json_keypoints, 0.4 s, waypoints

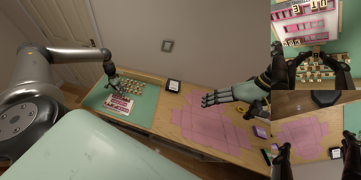R 436 -211 376, 0 0 -100, 0 100 0, 126, tips 0 -75 145, 23 74 147, 0 74 147, -23 74 147. L 458 394 111, 0 -7 -100, 9 99 -7, 13, tips 0 16 145, 23 -88 140, 0 -15 146, -23 -89 140. Base. Head 28 53. Camera 120 37 715, 53 28 -80, 47 -88 0
{"right": {"points": [435.9, -211.1, 495.7, 435.6, -284.2, 375.8, 435.7, -138.1, 375.7], "thumb": [0.0, -75.3, 145.1], "index": [23.0, 73.6, 146.7], "middle": [0.0, 73.6, 146.7], "ring": [-23.0, 73.6, 146.7]}, "left": {"points": [458.3, 402.0, 230.4, 459.4, 410.1, 109.5, 456.3, 377.2, 111.8], "thumb": [0.0, 16.3, 144.9], "index": [23.0, -88.5, 140.4], "middle": [0.0, -14.6, 146.2], "ring": [-23.0, -89.0, 140.1]}, "base": [0.0, 0.0, 0.000], "head": [0.488, 0.919]}

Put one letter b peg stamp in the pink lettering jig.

{"right": {"points": [436.7, -211.5, 495.6, 436.3, -284.4, 375.5, 436.4, -138.3, 375.6]}, "left": {"points": [429.5, 430.8, 220.9, 428.4, 432.4, 100.5, 431.2, 412.3, 101.9], "thumb": [0.0, 8.6, 142.1], "index": [23.0, -89.1, 140.2], "middle": [0.0, -1.9, 141.4], "ring": [-23.0, -89.2, 140.2]}, "base": [-0.1, 0.1, 0.000]}
